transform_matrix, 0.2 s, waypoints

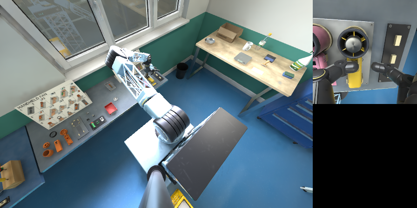R 729 -398 58, 0 -12 -99, 0 -99 12, 27, tips 0 -26 157, 30 125 156, 0 24 160, -30 124 157. Camera -13 161 1025, 36 -32 -88, -67 -75 0
matrix: 1.000 0.004 -0.002 0.729 0.004 -0.993 -0.119 -0.398 -0.003 0.119 -0.993 0.058; gripper: 0.027; thumb: 0.000 -0.026 0.157; index: 0.030 0.125 0.156; middle: 0.000 0.024 0.160; ring: -0.030 0.124 0.157

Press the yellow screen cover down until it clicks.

matrix: 1.000 0.004 -0.005 0.728 0.003 -0.992 -0.128 -0.399 -0.005 0.128 -0.992 0.052; gripper: 0.030; thumb: 0.000 -0.029 0.161; ring: -0.030 0.125 0.156
